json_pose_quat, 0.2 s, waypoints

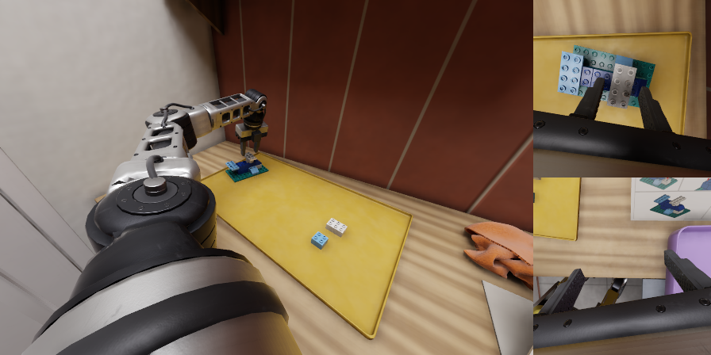R 328 -91 247, 27 22 -94, 64 -77 0, 110. L 335 707 99, -2 29 -96, 100 9 0, 48. Base. Head 62 34. Camera 82 79 419, 39 74 -56, 88 -47 0
{"right": {"position": [0.328, -0.091, 0.247], "rotation": [0.059, -0.925, -0.337, -0.167], "gripper": 0.110}, "left": {"position": [0.335, 0.707, 0.099], "rotation": [0.108, -0.669, -0.729, -0.102], "gripper": 0.048}, "base": [0.000, 0.000, 0.000], "head": [1.085, 0.589]}

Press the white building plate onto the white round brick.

{"right": {"position": [0.327, -0.091, 0.247]}, "left": {"position": [0.327, 0.704, 0.136], "rotation": [0.106, -0.668, -0.729, -0.102], "gripper": 0.088}}
